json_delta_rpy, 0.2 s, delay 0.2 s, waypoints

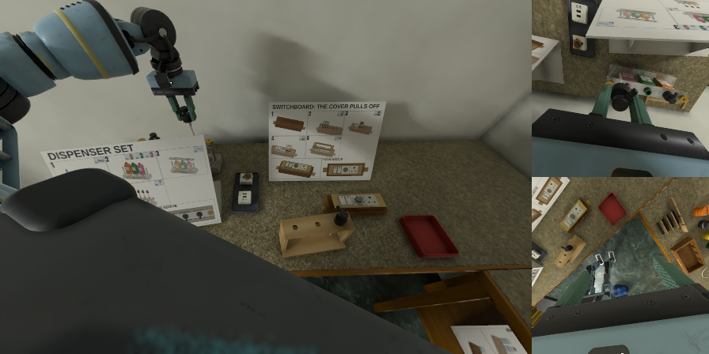R 438 -358 498, 0 0 -100, 0 -100 0, 110. L 489 463 282, -1 -1 -100, -40 92 -1, 31. Base. Head 25 50. Camera 142 32 584, 58 27 -77, 42 -91 0

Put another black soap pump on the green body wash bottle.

{"right": {"position": {"x": 0.2, "y": 0.7, "z": 0.3}, "rotation": {"roll": 0.0, "pitch": 0.0, "yaw": 0.1}}, "left": {"position": {"x": -0.1, "y": 104.2, "z": -1.0}, "rotation": {"roll": 0.3, "pitch": -0.2, "yaw": 29.9}, "grip": 0.00}, "base": {"forward": -0.2, "left": 0.3, "turn_left": 0.0}}
